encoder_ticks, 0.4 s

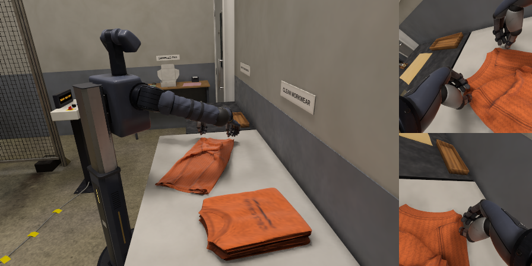R joints 65 31 -80 71 -130 47 -131, 685 -150 887, -1 14 -99, 100 5 -1, 12, tips 15 34 124, 21 60 125, 4 60 125, -12 61 122, -27 63 109. L joints 68 22 -92 88 33 -63 85, 596 20 887, 0 -14 -99, -100 -4 0, 12, tips 15 -33 124, 21 -60 125, 4 -60 125, -12 -61 122, -28 -63 109. Torso joints 762. Base. Camera -505 -1146 1499, 63 69 -36, 72 -69 -5
2787,2399,1136,2850,566,2585,562,12,15,34,124,21,60,125,4,60,125,-12,61,122,-27,63,109,2818,2302,1003,3052,2425,1326,3018,12,15,-33,124,21,-60,125,4,-60,125,-12,-61,122,-28,-63,109,762,0,0,2048

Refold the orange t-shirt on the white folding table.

2773,2353,1130,2797,538,2562,579,12,15,33,125,21,61,125,4,60,125,-12,61,121,-27,63,109,2809,2287,988,3017,2412,1340,3041,12,15,-33,124,21,-61,125,4,-60,125,-12,-61,122,-28,-64,109,761,0,0,2048
